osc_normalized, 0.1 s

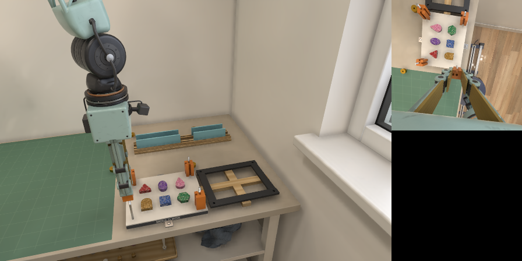R 540 -73 950, 0 0 -100, -59 -81 0, 27. Base. Camera 263 -578 1404, 65 58 -48, 66 -75 -3

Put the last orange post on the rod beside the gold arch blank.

[0.000, 0.000, -0.035, 0.000, 0.000, 0.000, 1.00, 0.000, 0.000, 0.000]
